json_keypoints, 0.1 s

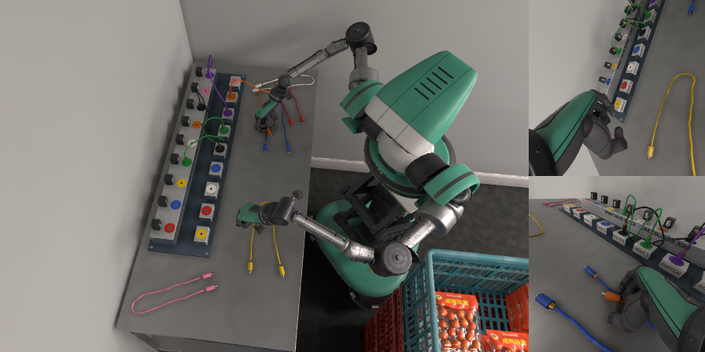R 312 -461 -1, 11 46 -88, 98 -21 1, 6, tips 17 32 107, 18 62 108, 6 43 74, -10 40 66, -22 39 60. L 622 -49 176, 25 8 -96, -31 95 0, 11, tips 18 -28 106, 18 -65 108, 6 -44 74, -10 -40 66, -22 -39 60. Base. Camera 846 467 1412, -25 -45 -86, -86 51 -2
{"right": {"points": [299.2, -515.9, 104.6, 299.4, -458.2, -1.4, 325.1, -463.9, -1.2], "thumb": [17.0, 31.5, 106.5], "index": [17.7, 62.5, 108.2], "middle": [6.1, 43.2, 73.8], "ring": [-10.0, 40.3, 66.2], "little": [-21.5, 39.2, 59.6]}, "left": {"points": [591.4, -58.9, 291.8, 616.8, -34.2, 176.1, 626.6, -64.1, 176.1], "thumb": [17.5, -28.2, 106.2], "index": [17.7, -65.4, 107.5], "middle": [6.2, -43.8, 74.2], "ring": [-10.3, -40.1, 66.1], "little": [-21.6, -39.0, 59.7]}, "base": [0.0, 0.0, 0.000]}

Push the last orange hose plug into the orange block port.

{"right": {"points": [299.2, -515.9, 104.7, 300.0, -458.4, -1.4, 324.3, -463.7, -1.2], "thumb": [18.0, 28.5, 106.5], "index": [18.7, 56.4, 108.2], "middle": [6.2, 43.6, 73.8], "ring": [-10.1, 40.3, 65.5], "little": [-21.3, 39.2, 59.7]}, "left": {"points": [591.3, -59.0, 292.0, 616.7, -34.2, 176.3, 626.5, -64.2, 176.4], "thumb": [17.8, -27.5, 106.6], "index": [17.6, -65.9, 107.5], "middle": [6.1, -44.3, 74.4], "ring": [-10.4, -40.2, 66.2], "little": [-20.9, -39.0, 60.4]}, "base": [0.0, 0.1, 0.000]}
